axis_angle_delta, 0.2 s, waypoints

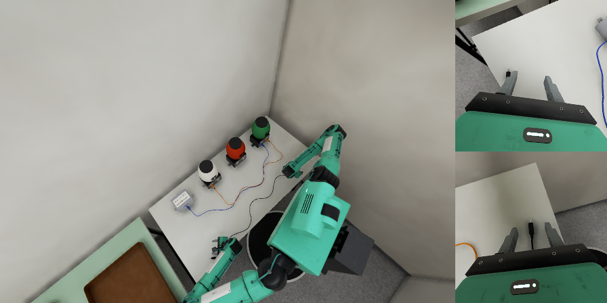R 194 -459 796, -22 -63 -74, -95 32 0, 58. L 380 332 835, 52 37 -77, 59 -81 0, 58. Base. Camera 210 264 2202, 32 -34 -88, -81 -59 -7

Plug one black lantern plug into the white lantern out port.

right position: 0.0 0.0 0.0
left position: -2.3 3.7 -2.0; rotation: 0.21 -0.27 0.94 6.6
base: 0.0 0.0 0.0
